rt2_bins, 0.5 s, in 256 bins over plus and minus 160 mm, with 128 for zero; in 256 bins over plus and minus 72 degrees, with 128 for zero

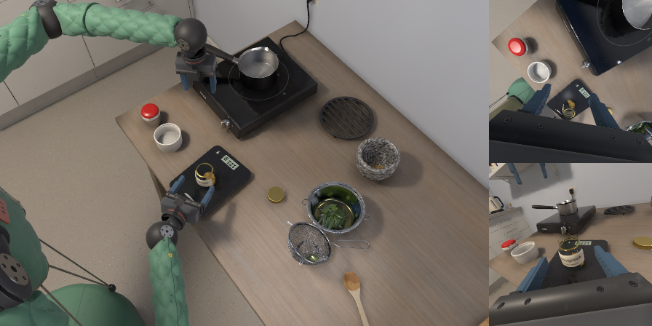R 612 -53 91, 83 52 -21, 53 -85 0, 88. L 768 136 250, 0 0 -100, 70 -71 0, 72. Camera 317 -824 1450, 28 46 -84, 82 -58 -4

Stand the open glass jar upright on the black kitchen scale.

0 163 150 106 129 129 129 52 128 128 128 128 128 128 87
